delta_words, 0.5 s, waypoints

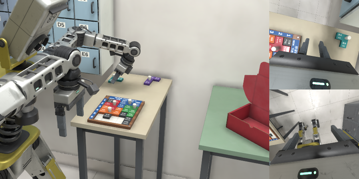R -178 599 952, 0 100 0, -29 0 -96, 110. L -89 828 1733, -48 87 13, 29 1 96, 34. Base. Camera 1709, 1 45 89, 100 -2 0

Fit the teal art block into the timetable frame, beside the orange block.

R right 0 L left 8 down 18 away 169 tipaway 5 cw 15 tipleft 9
